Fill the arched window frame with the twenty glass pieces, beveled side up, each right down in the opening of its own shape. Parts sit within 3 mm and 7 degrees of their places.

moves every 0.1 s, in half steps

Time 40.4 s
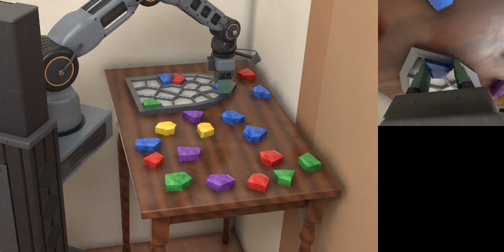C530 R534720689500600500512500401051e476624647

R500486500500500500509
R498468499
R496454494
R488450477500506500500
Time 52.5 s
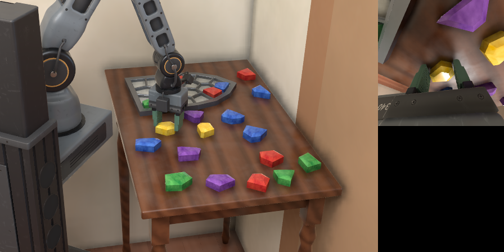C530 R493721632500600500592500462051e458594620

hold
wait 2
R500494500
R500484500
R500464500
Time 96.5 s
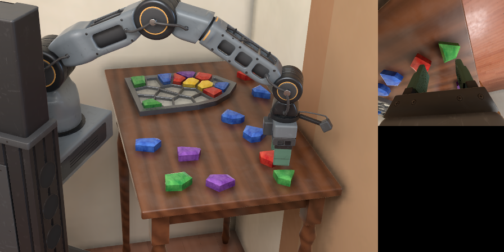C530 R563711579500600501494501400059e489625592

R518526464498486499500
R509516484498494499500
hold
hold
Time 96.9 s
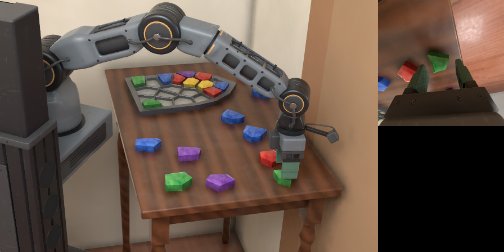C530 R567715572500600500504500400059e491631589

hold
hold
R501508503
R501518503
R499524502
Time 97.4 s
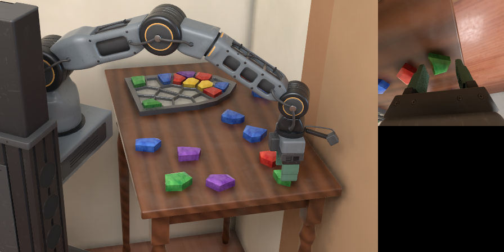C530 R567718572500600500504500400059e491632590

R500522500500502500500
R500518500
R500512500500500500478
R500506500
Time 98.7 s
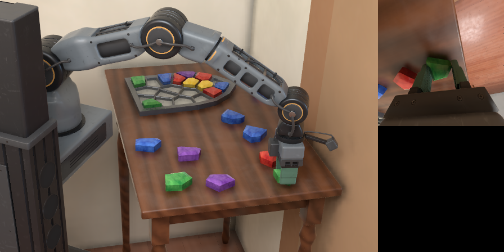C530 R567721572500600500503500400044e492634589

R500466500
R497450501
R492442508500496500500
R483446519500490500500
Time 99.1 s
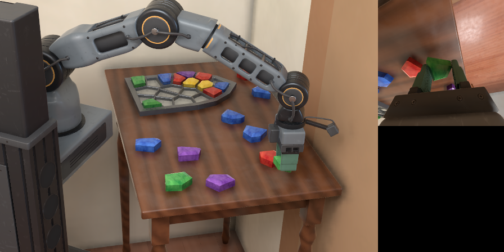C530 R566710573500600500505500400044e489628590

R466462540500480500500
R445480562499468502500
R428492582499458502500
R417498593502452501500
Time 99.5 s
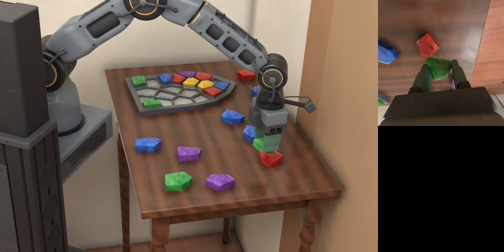C530 R553706588500600499531499405044e482614597

R413500598502450501500
R412500599499450502500
R412500599499448502500
R412500599501448503500
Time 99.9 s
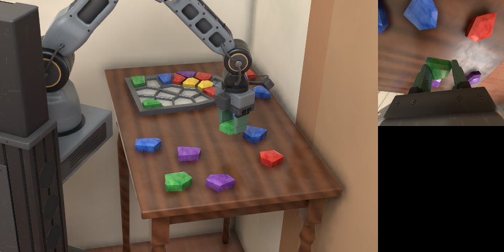C530 R533706609500600499564499424044e470601606

R414500600502448501500
R414500600502448501500
R412500599500450500500
R412500599499450502500
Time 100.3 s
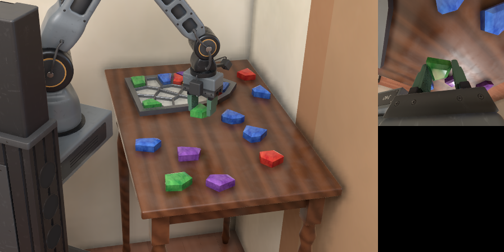C530 R514706630501600499588499453044e459594615

R414500600501448503500
R414500600502448501500
R414500600502448501500
R414502600502450501500
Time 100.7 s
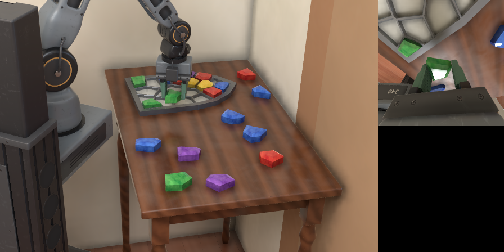C530 R497706649501600500599499486044e449591622

R416506599501450503500
R421512593501452503500
R435522575500462500500
R455528555502474501500
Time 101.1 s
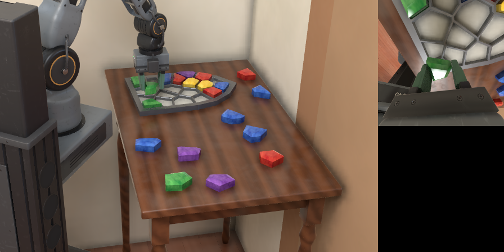C530 R479710669501600499598500522044e444591631

R475522533502484501500
R491512516
hold
hold
R500500500
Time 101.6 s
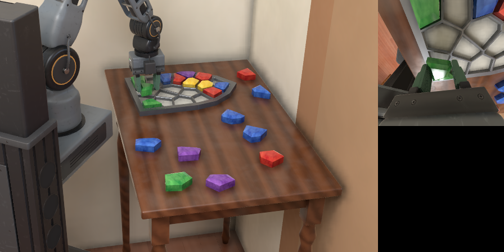C530 R477712672500600500596500527044e445593634

R500500500
hold
R502504501
R500508500
R500510500
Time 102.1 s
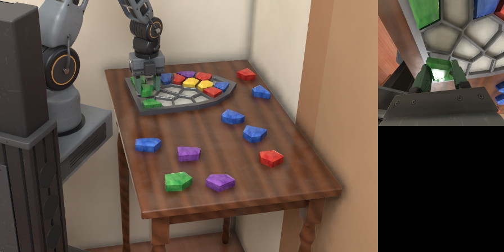C530 R477713672500600500596500526044e445593635

R500512500
R502512501
R500510500
R500510500
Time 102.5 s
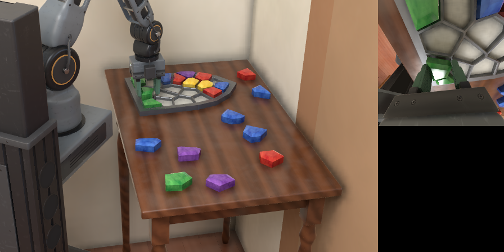C530 R477716672500600500596500526044e447594637

R500510500
R500510500
R500510500
R500508500
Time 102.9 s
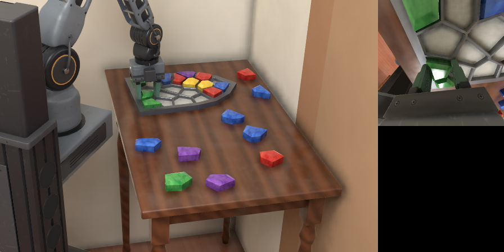C530 R477718672500600500596500526044e448595638

R500506500
R500506500
R500504500500500500510
R500502500500500500505
hold
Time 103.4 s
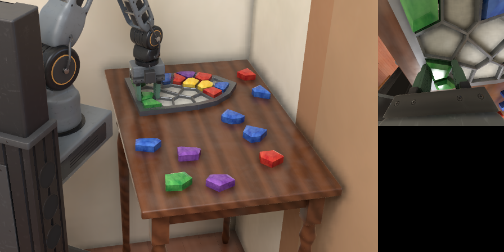C530 R477719672500600500596500527044e449596639

hold
hold
hold
hold
hold
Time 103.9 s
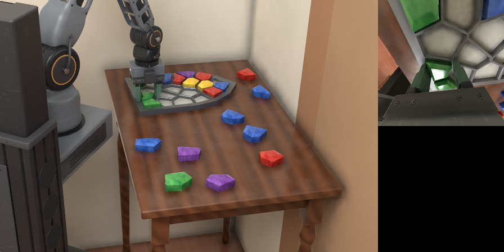C530 R477720672500600500596500526049e449596639

R500494500
R500484500500500500515
R502468496
R504454491500504500500
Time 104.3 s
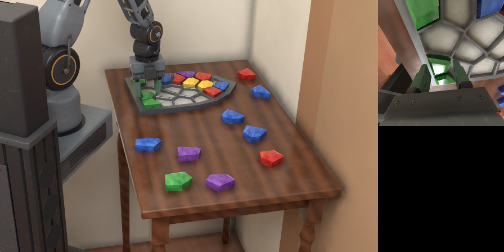C530 R477716672500600500596500527049e447594637

R511454470500510500500
R521462446499518502500
R534478416499528502500
R543492394500534500500
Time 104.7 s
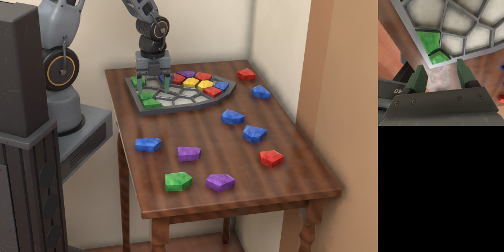C530 R483708658500600500600500510064e444589627

R549498380498538499500
R551500376498542499500
R550502373498542499500
R550500373498542499500
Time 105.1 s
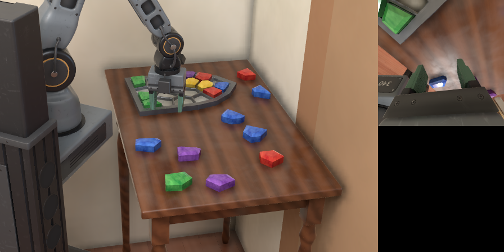C530 R494708631500600501598501479064e446588616

R552500374498542499500
R552500374498540499500
R552500374498540499500
R552500372498542499500
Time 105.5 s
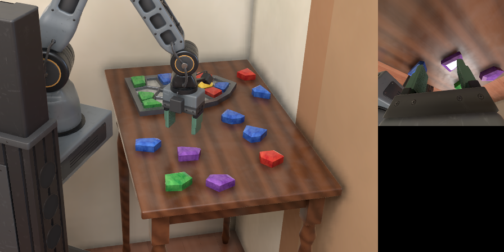C530 R505707604500600501587501451064e452590606

R552502372498542499500
R550504373497542501500
R550508378497540501500
R548518383498538499500
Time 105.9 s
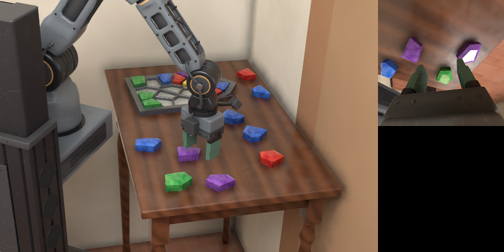C530 R516709577500600501568501427064e460595595

R539528404498532499500
R527534431498522499500
R517526461498512499500
R509516484498506499500
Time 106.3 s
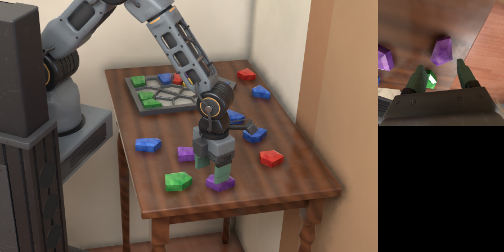C530 R521714564500600501556501417064e467602587

hold
R503502499
hold
R500500500
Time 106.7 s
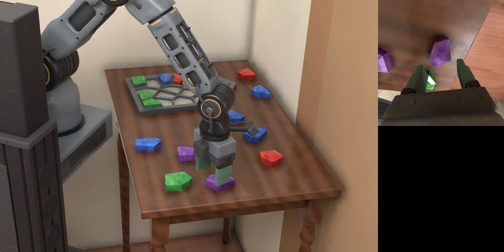C530 R521715564500600500556500417064e468602586

R499502502
R500508500
R500514500
R500520500
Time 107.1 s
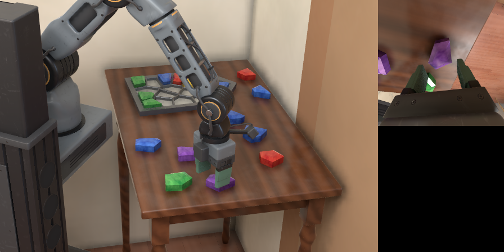C530 R521717564500600500556500417064e468603586

R500522500
R500518500
R500510500500500500478
hold
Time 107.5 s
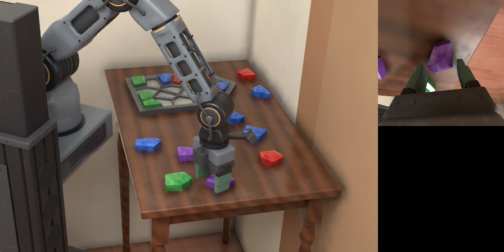C530 R521720564500600500556500417064e470605585

hold
hold
hold
hold
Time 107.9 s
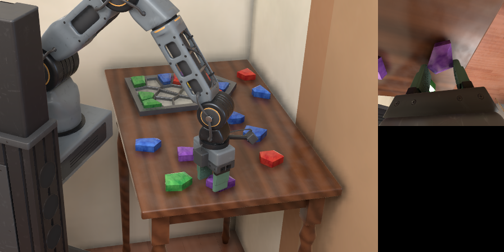C530 R521720564500600500556500417050e470605585

hold
R500494500
R500486500
R500468500
R499450502500498500500
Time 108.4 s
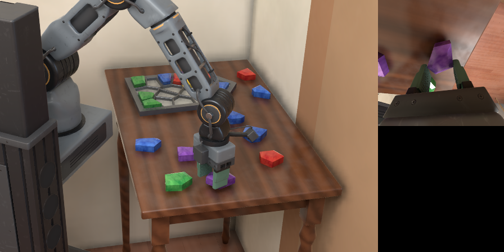C530 R521717564500600500556500417050e469603586

R496440509500494500500
R493444521500486500500
R488462549500468500500
R480482578500448500500
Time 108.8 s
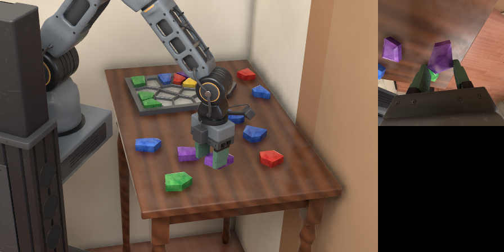C530 R520707568500600500563500422050e462597591

R475494605500432500500
R470498620500422500500
R468498626500418500500
R467500627502418501500
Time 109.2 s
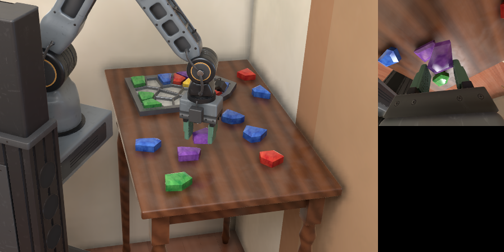C530 R513705595500600499596500472050e456592602

R467500627502416501500
R469500628500416500500
R469500628500416500500
R467500627502416501500
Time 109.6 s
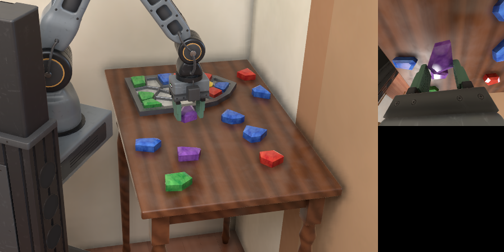C530 R506705622501600499594500535050e452590612

R467500629502416501500
R468500630502416501500
R470506626501420503500
R472514616501424503500
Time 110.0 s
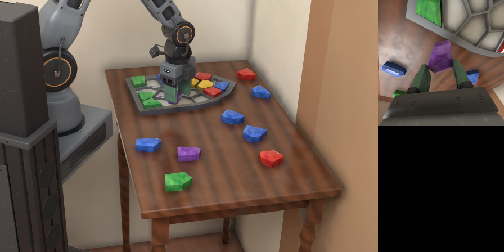C530 R500705646500600499562500579050e450591623

R477524595502438501500
R484528569503456499500
R492522540503476499500
R497514516502490501500
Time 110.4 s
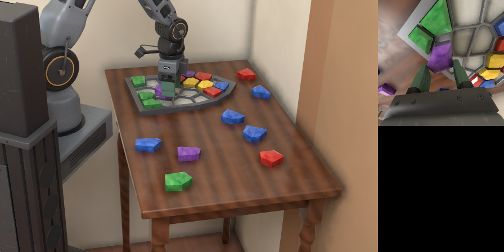C530 R495711665500600500524500597050e452595631

hold
R502500501500500500500
hold
hold
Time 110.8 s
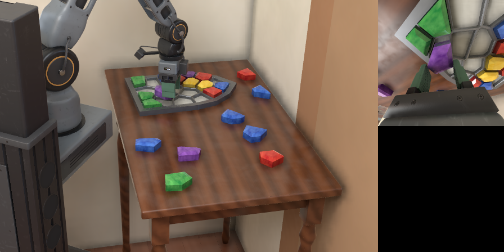C530 R495712666500600500523500597050e453595632

R500500500
R500504500
R500508500
R500510500
R500512500
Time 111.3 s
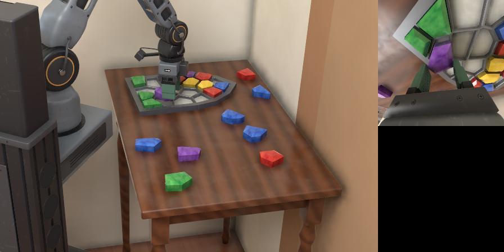C530 R495713666500600500523500597050e454596633

R500512500
R500510500
R500508500
R500510500
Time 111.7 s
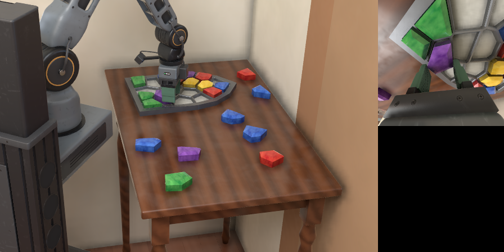C530 R495716666500600500523500597050e455597634

R500510500
R500508500
R500504500
R500502500500500500510
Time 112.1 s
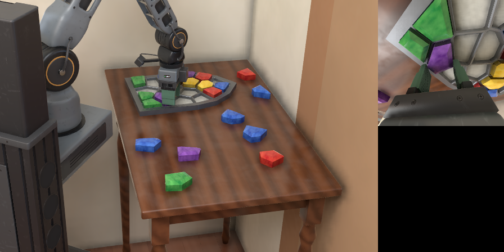C530 R495718666500600500523500597050e456598635

R500502500500500500504
R500500500
hold
hold
